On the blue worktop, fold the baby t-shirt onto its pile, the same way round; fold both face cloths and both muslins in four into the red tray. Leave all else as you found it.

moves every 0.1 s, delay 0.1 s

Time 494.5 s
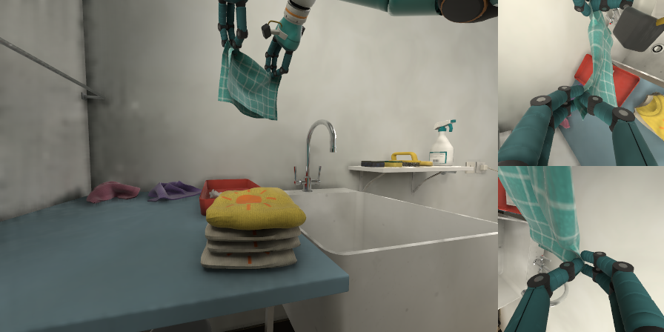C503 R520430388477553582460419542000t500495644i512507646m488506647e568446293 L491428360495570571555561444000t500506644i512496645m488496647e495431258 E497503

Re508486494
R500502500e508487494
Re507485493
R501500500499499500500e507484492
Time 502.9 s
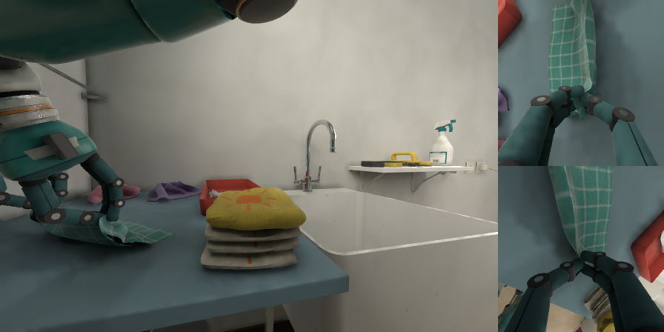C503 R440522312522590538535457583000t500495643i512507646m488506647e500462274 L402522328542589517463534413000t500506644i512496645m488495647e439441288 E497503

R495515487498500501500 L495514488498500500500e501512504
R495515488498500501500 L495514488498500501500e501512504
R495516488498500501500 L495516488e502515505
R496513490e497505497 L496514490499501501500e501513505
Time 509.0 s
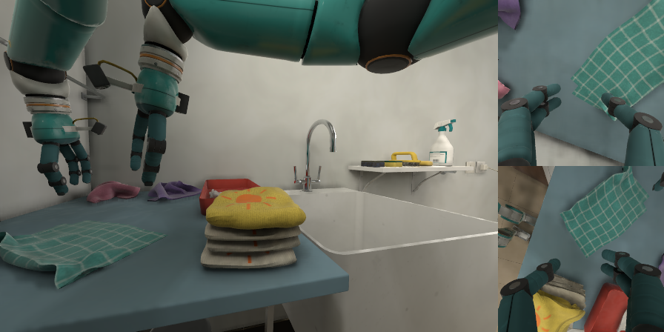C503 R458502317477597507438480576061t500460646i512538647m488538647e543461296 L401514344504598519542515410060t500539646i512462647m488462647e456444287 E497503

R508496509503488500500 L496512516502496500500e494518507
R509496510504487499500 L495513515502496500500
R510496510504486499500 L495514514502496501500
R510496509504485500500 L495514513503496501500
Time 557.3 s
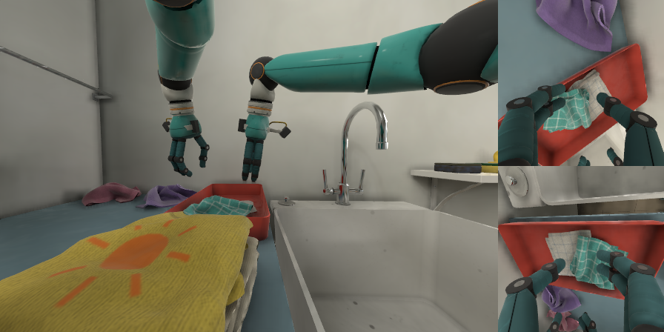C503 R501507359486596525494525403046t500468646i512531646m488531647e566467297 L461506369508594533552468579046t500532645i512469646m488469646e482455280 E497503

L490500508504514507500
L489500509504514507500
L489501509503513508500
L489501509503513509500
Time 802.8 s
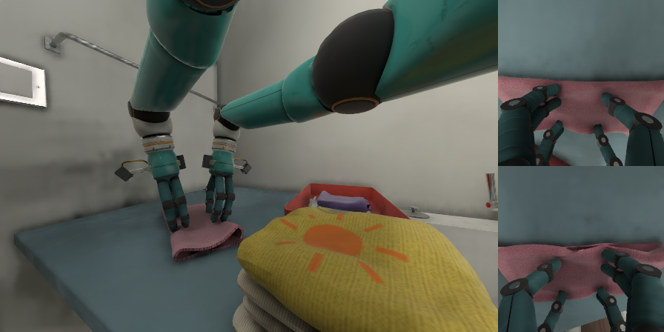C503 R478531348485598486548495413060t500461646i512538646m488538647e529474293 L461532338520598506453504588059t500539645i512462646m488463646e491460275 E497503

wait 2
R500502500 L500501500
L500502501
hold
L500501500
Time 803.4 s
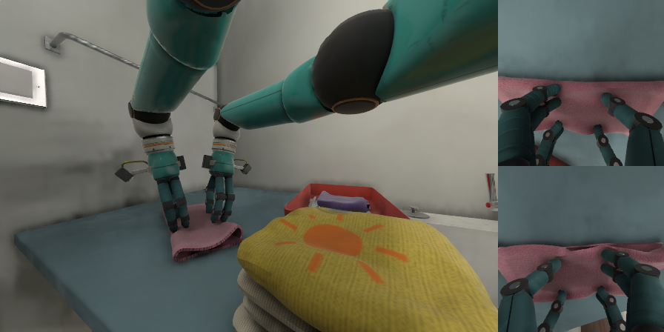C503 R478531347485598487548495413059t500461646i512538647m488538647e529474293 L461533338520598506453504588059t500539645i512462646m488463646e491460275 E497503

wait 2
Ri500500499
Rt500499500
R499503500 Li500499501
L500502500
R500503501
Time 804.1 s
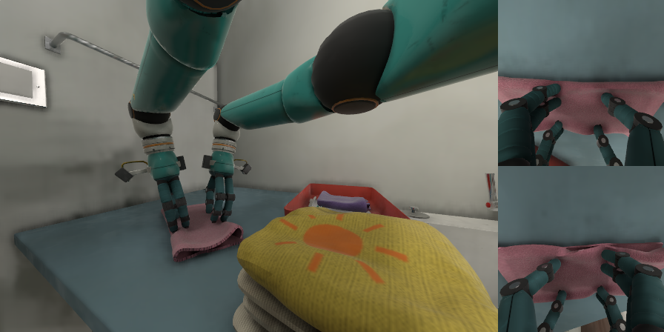C503 R478531347485598487548495413060t500461645i512538646m488538647e529474293 L461533338520598506453504588060t500539645i512462647m488463646e491460275 E497503

hold
Ri500500501
hold
Lt500501501
Ri500500501 L500502500
R500504500 L500503501
L500504501
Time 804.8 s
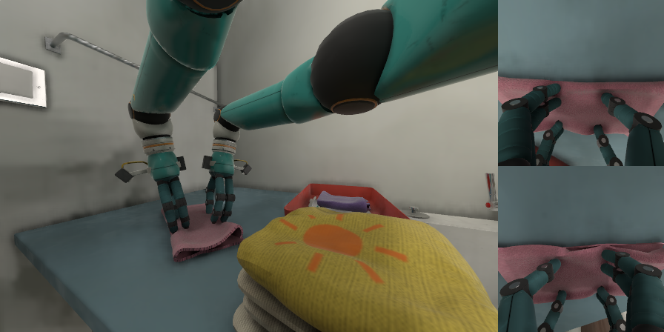C503 R478531348485598487548495413060t500461645i512538646m488538647e528474293 L461533338520598506453504588060t500539646i512462647m488463646e491460275 E497503

R499504501 Li500499500
Ri500501501 L500503500t500501500
R499504501
hold
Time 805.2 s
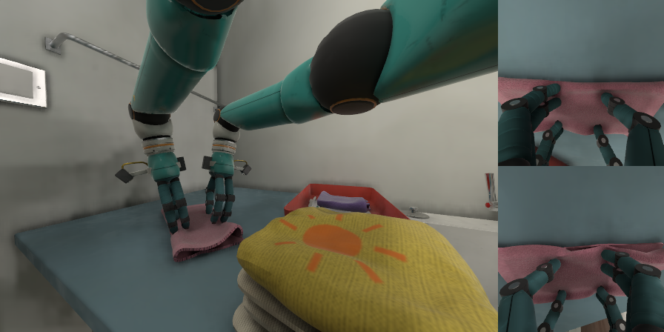C503 R478532348485598487548495413060t500461645i512538646m488538647e528474293 L461533338519598506453504588060t500539646i512462647m488463646e491460275 E497503

Rt500505500i500495500m500495500 Lt500495500i500505500m500505500
hold
Rm500495500
Rt500505500m500495500 Lt500495500i500505500m500505500
Rt500505500i500495500m500495500 Lt500495500i500505500m500505500
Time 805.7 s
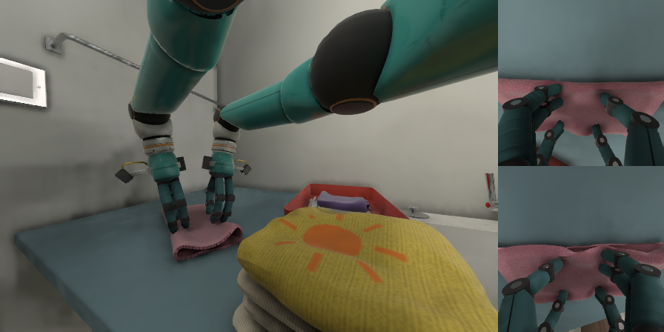C503 R478532347485598486548495413054t500464645i512537646m488533647e528474293 L461533338519598506453504588053t500536646i512465647m488466646e491460275 E497503

Rt500505500i500500501m500495500 Lt500494500i500505500
Rt500505500m500494500 Lt500494500i500505500m500505500
Rt500505500m500494500 Lt500494500i500505500m500505500
Rt500505500m500494500 Lt500494500i500505500m500505500
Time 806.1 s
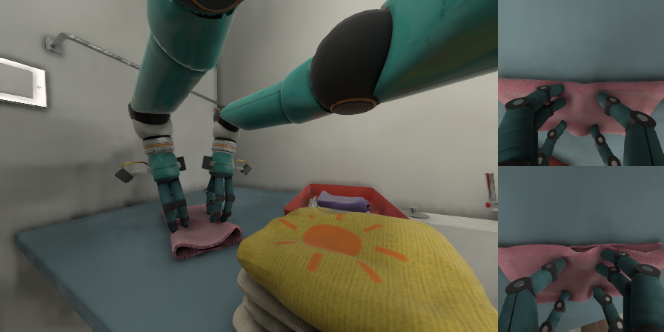C503 R478531348485598487548495413047t500468646i512537646m488528647e528474293 L461533338519598506453504588046t500532646i512467647m488470646e491460275 E497503

Rt500505500m500494500 Lt500494500i500505500m500505500
Rt500505500m500494500 Lt500494500i500505500m500505500
Rt500505500m500494500 Lt500494500i500505500m500505500
Rt500505500m500494500 Lt500494500i500505500m500505500
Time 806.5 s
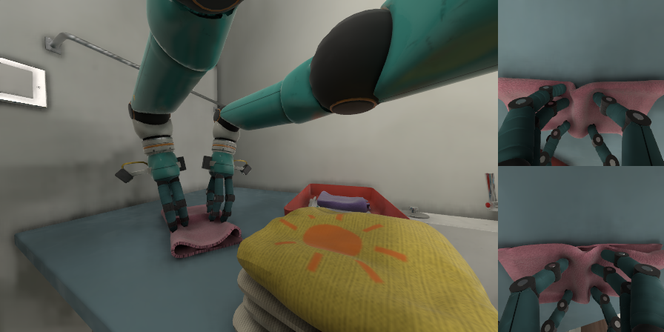C503 R478531348485598487548495413039t500473646i512537647m488522647e528474293 L461533338519598506453504588035t500526646i512471647m488476646e491460275 E497503

Rt500505500m500494500 Lt500494500i500505500m500505500
Rt500505500m500494499 Lt500494500i500505500m500505500
Rt500505500m500493499 Lt500494500i500505500m500505500
Rt500505500m500494499 Lt500494500i500505500m500505500
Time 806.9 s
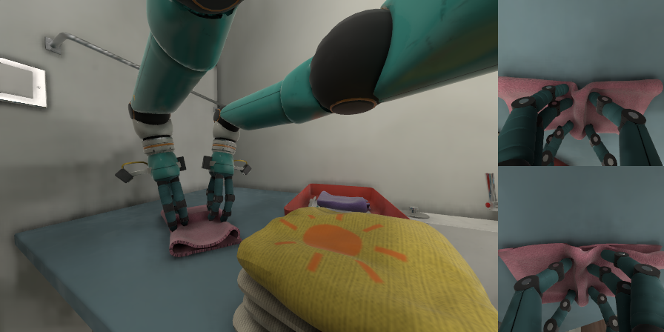C503 R478531348485598486548495413031t500479646i512537647m488516647e528474293 L461533338519598506453504588025t500520646i512475647m488481647e491460275 E497503

Rt500505500m500495500 Lt500494500i500505500m500505500
Rt500505500m500495500 Lt500494500i500505500m500505500
Rt500505500m500495500 Lt500493499i500506500m500506500
Rt500505500m500494500 Lt500493499m500506500
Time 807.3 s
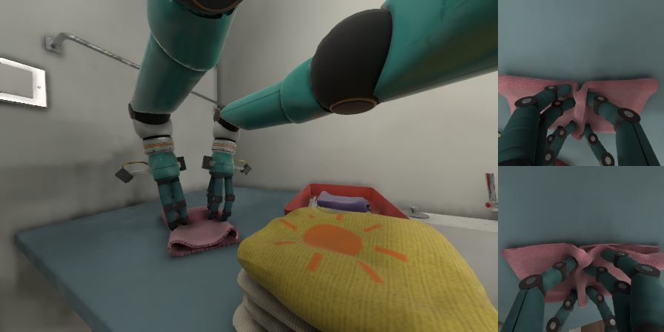C503 R478531347485598486548495413022t500484646i512537647m488510647e528474293 L461533338520598506453504588015t500514646i512478647m488485647e491460275 E497503

Rt500506500m500494499 Lt500497499i500506500m500507499
Rt500506500m500493499 Li500506500m500508499
Rt500507499m500492499 Li500507500m500503499
Rt500503498i500499500m500496498 Lt500498499i500507499
Rt500515493i500489499m500486494 Lt500497499i500503499m500504498
Rt500525486i500480496m500478488 Lt500486494i500510496m500513495
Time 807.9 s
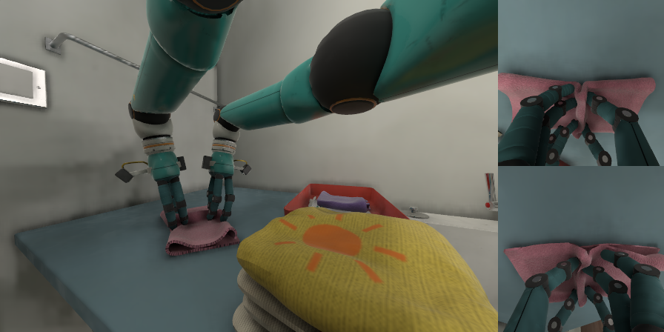C503 R478531348485598487548495413017t500488647i512537647m488509649e528474293 L461533338520598506453504588011t500513646i512483648m488488648e491460275 E497503

Rt500531481i500474494m500472485 Lt500475487i500519492m500521490
Lt500469481i500524489m500527487
Rt500528482i500484496m500471484 Lm500526487
Rt500528482m500470484
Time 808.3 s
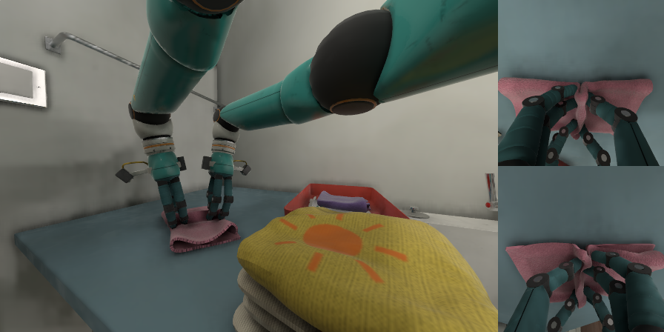C503 R478532347485598486548495413005t500493645i512521644m488509648e528475293 L461533338520598506453504588005t500510645i512488646m488489647e491460275 E497503

Rt500529482
hold
hold
hold
Rm500469484
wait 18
R501498501 L499497500
R501492501501500500500 L499491500500499501500
R501483501i500489497 L499483500
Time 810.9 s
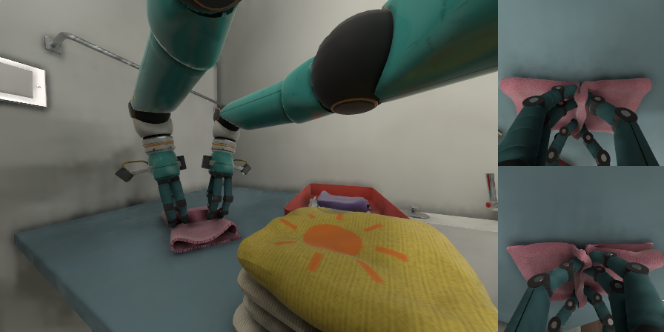C503 R478531347485598487548495413004t500493645i512519644m488509649e529474293 L461532338520598506453504588004t500510645i512488645m488490647e491460275 E497503

R501476500502501501500t500529481 L500476499501500501500e502485495
R500473500 L499473499
R501474500501501501500m500468483 L500473499501500501500
R500475500i500490496 L499475500501500501500
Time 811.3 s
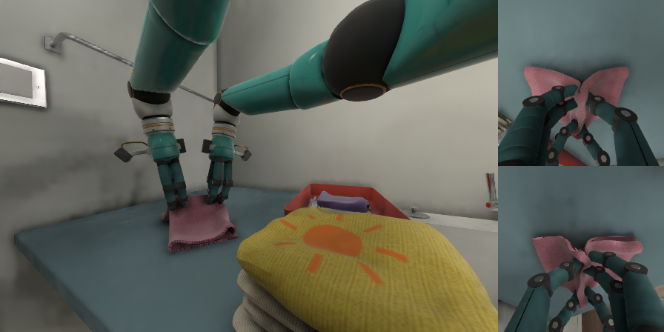C503 R478519347484598489548498412003t500493645i512518644m488509649e533469295 L461520338518598507452502588004t500510645i512488645m488490647e492454273 E497503

R501474500501501500500 L500474500502501501500
R501474500502501501500e507483501 L500474500
R501474500503502501500 L500474500502501501500
R501475500503504502500 L499474501503503501500
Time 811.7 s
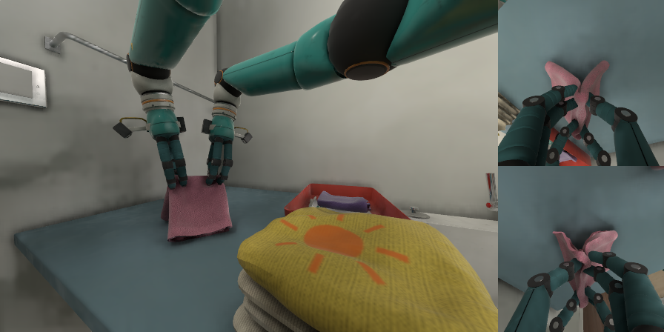C503 R478509347483598492547501412003t500493645i512518644m488509649e534464295 L461510338517598509453500588004t500510645i512488645m488490647e493450271 E497503

R502475499504505502500 L499474501504504502500e501486494
R503474500504505502500 L500474502504504502500
R503474500504506502500 L500474503505505502500
R503476500505508503500 L500475504505507502500
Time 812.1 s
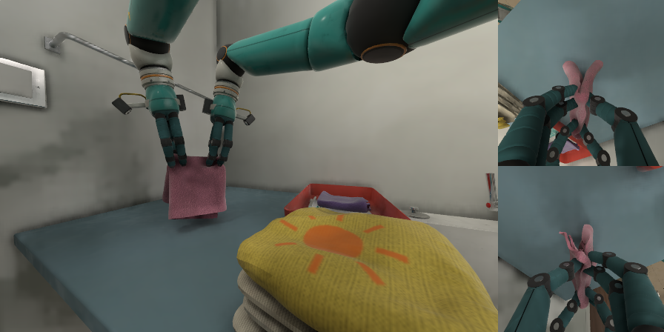C503 R479496347480598499539508408003t500493645i512518643m488509649e542457296 L461498339515598515460492591004t500510645i512488645m488490647e493444268 E497503

R504476500506510503500 L501475505506508503500
R507477501507511502500 L504477508506509503500
R508477501507512502500 L505477509507510502500
R507482501505510502500 L504482508506509502500e497491499
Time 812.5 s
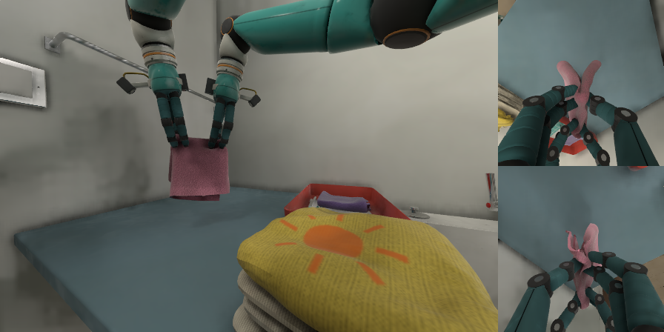C503 R481486348477597513524518405003t500493645i512517643m488509649e550452296 L462487342514596522473482595004t500510645i512488645m488490647e493441267 E497503

R506487502504507502500i500491497 L503487507504506501500e498492497
R504494501502504501500 L501494504502503501500
hold
L499500501
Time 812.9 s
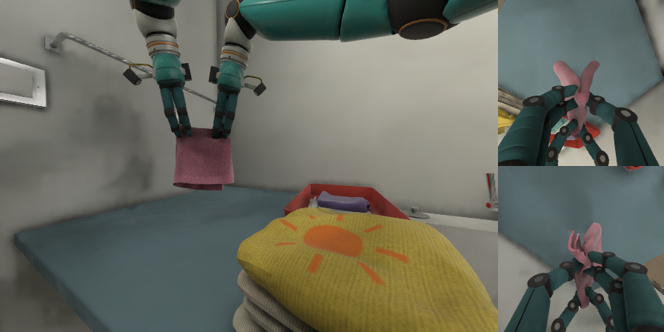C503 R482482348477596518517522404003t500493645i512517643m488509649e553450296 L463483344514596525479478595004t500510645i512488645m488490647e493439266 E497503

L499500500
hold
hold
hold
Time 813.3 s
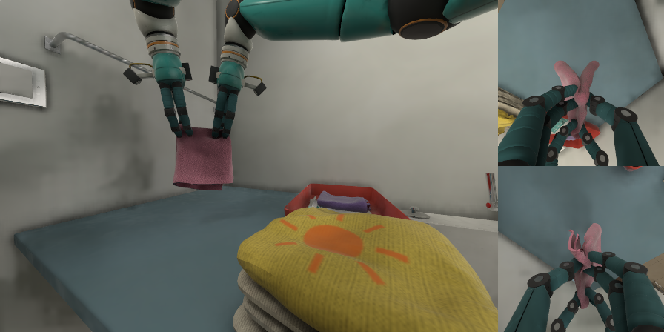C503 R482482348477596518517522404002t500493645i512517643m488509649e553450296 L463483344514596525479478595004t500510645i512488645m488490647e493439266 E497503

hold
hold
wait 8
B500500498
B499499491
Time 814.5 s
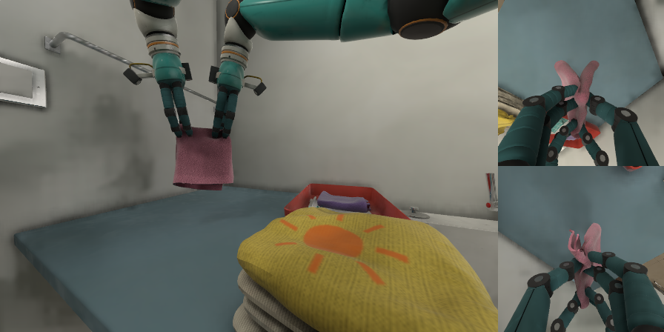C503 R482482348477596518517522404002t500493645i512517643m488509649e553450296 L464483344514596525479478595004t500510645i512488645m488490647e493439266 E497503

B498499478
L500500500500500500500 B497499462
B496499449
B495498439
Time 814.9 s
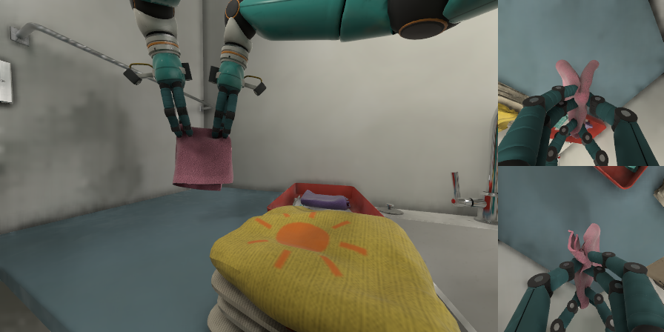C503 R482482348477596518517522404002t500494645i512517643m488509649e553450295 L464483344515596525479478595003t500510645i512488645m488490647e493439266 E497503

B494498432
B494498428
B494498429
B494498432
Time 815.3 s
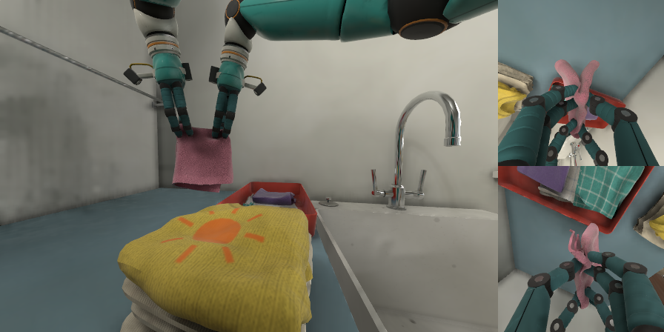C503 R482482348477596518517522404002t500494645i512517643m488509649e550450297 L464483344514596525479478595003t500509645i512488645m488490647e490439266 E497503

B495499439
B496499450
B497499463
B498499477
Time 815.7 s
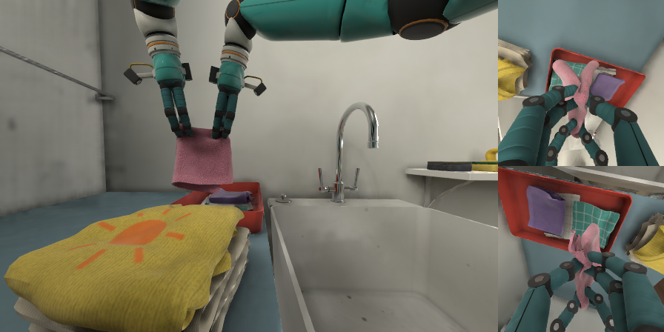C503 R482482348477596518517522404002t500494645i512517643m488509649e552450297 L464483344514596525479478595003t500509645i512488645m488490647e491439266 E497503

R500500501 B499500491
hold
L498501500
hold
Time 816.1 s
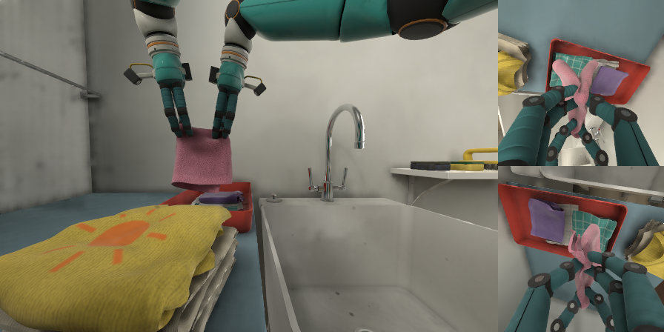C503 R482482348477596517517522404002t500494645i512517643m488509649e553450296 L463483344514596525479478595003t500509645i512488645m488490647e493439266 E497503

hold
hold
hold
R500500500 L500500500
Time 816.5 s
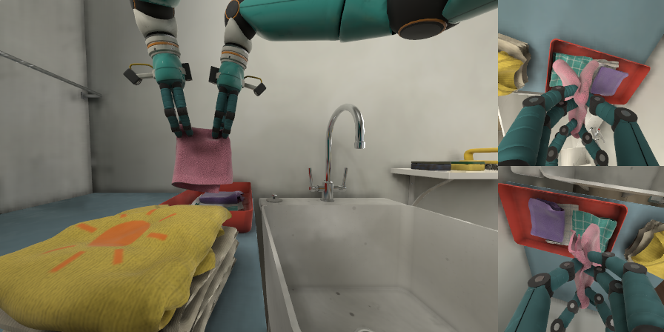C503 R482482348477596517517522404002t500494645i512517643m488509649e553450296 L464483344514596525479478595003t500509645i512488645m488490647e493439266 E497503

R500500500 L500500500
hold
hold
hold
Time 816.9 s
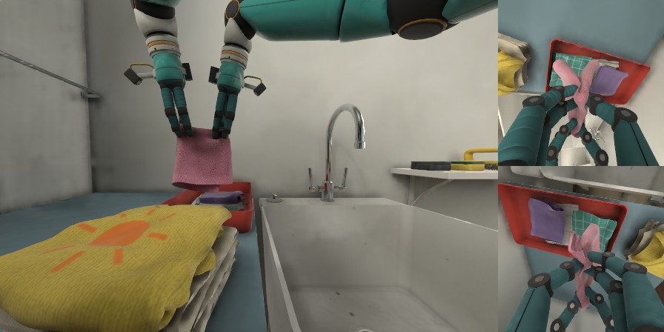C503 R482482348477596517517522404002t500494645i512517643m488509649e553450296 L464483344514596525479478595003t500509645i512488645m488490647e493439266 E497503

hold
hold
hold
hold
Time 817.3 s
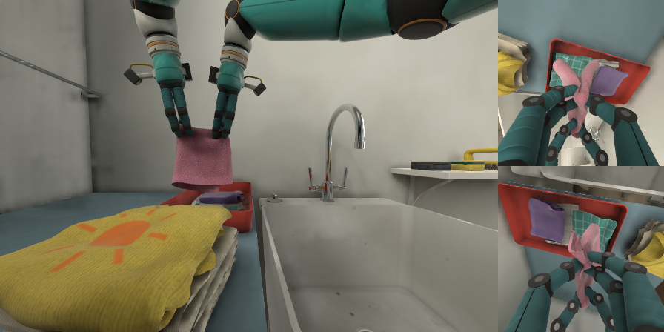C503 R482482348477596517517522404002t500494645i512517643m488509649e553450296 L464483344514596525478478595003t500509645i512488645m488490647e493439266 E497503

hold
hold
hold
hold
hold
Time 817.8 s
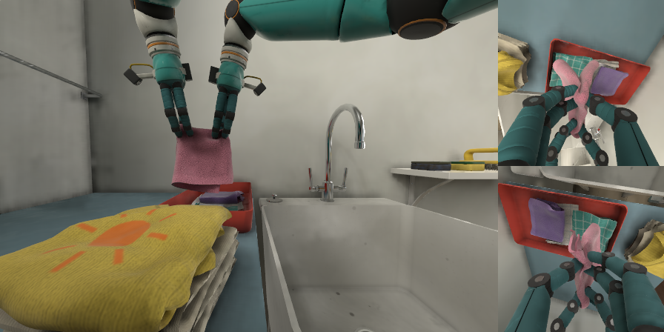C503 R482482348477596517517522404002t500494645i512517643m488509649e553450296 L464483344514596525478478595003t500509645i512488645m488490647e493439266 E497503

R501500506502501500500 L500500507502501500500
R502500513504503501500 L501500516504503501500
R503502521506505501500 L502502525506504501500
R504503527507507501500 L503503531507505501500
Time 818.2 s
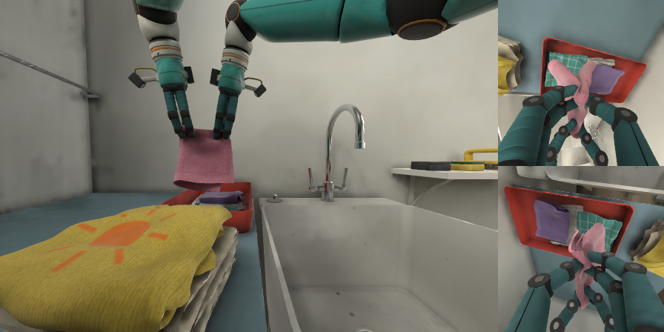C503 R483482352477595522514526404002t500494645i512517643m488509649e553450296 L464484349515595528481475595003t500509645i512488645m488490647e492439268 E497503

R504504529508507501500 L503504533508506501500
R504504529508507501500 L502504534509506501500e487504513
R504505529509507501500 L502505534509505501500e487504512
R503506529508506501500 L502506533509504501500
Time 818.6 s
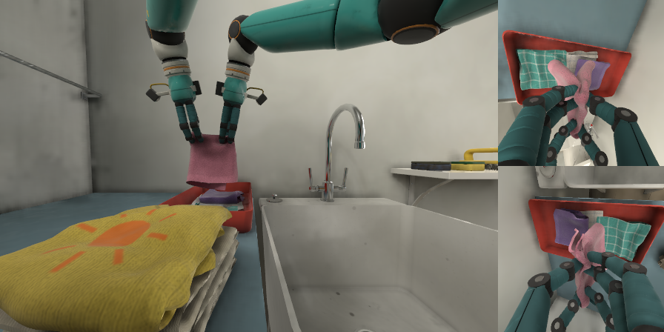C503 R485484365478591534504536407002t500494645i512516643m488509649e551452296 L466485363516591538489464593003t500509645i512488645m488490647e487442273 E497503

R503508530508505501500 L502509533508504500500
R503508531508504501500 L502509534508503500500
R503512531507504500500 L502512533508502500500
R502513529506504500500 L502513531507502501500
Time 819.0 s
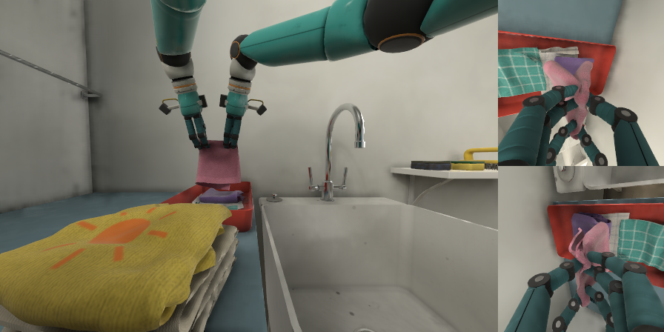C503 R486488380480586547497547412002t500494645i512516643m488509649e544455296 L467490379518586548493453588003t500509645i512489645m488490647e478447281 E497503

R501511524506503500500t500529481 L501511525506502500500
R501508518505502500500 L500509518505502500500
R501504509 L500504510
hold
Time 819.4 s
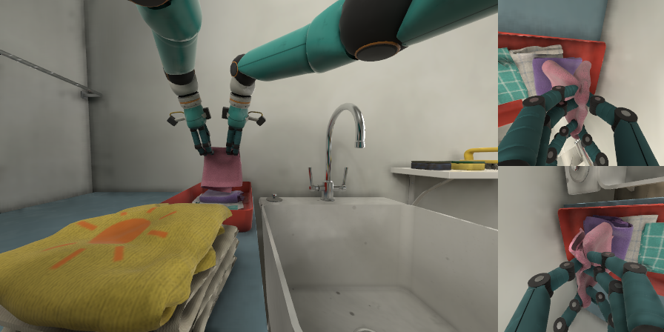C503 R487492387482583552495552415002t500494645i512516643m488509649e538457295 L468493387519583552495448585003t500509645i512489645m488491647e474451284 E497503

hold
hold
R501500501
hold
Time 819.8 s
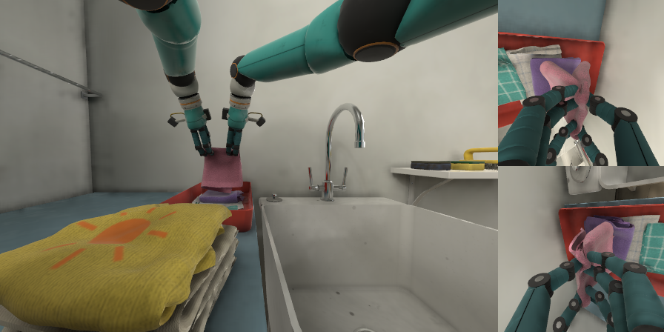C503 R487492387482583552495552415001t500494645i512516643m488509649e537458295 L468493388519583552495447585003t500509645i512489645m488491647e473451285 E497503

hold
hold
hold
hold
